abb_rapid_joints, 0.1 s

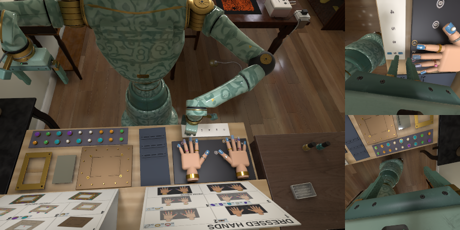R joints 123 68 -86 124 -116 136 -171, 357 -295 1142, -1 1 -100, 1 -100 -1, 110. L joints 89 48 -104 113 101 -87 -10, 426 214 852, 0 0 -100, 97 -23 0, 21. Torso joints 314. Base. Camera 784 75 1682, -47 7 -88, 5 100 5
T_ROB_R: MoveAbsJ [123.1,67.8,-86.0,123.9,-116.1,135.7,-171.3], vmax, fine, tool0;
T_ROB_R: g_MoveTo 110.0;
T_ROB_L: MoveAbsJ [88.9,48.4,-104.0,113.1,101.2,-87.4,-10.1], vmax, fine, tool0;
T_ROB_L: g_MoveTo 20.8;
Set_torso [313.7];
Set_base [0.0,0.0,0.0];

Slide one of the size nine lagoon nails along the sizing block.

T_ROB_L: MoveAbsJ [86.4,47.5,-105.1,112.1,97.7,-84.9,0.4], vmax, fine, tool0;
Set_base [0.1,0.1,0.0];
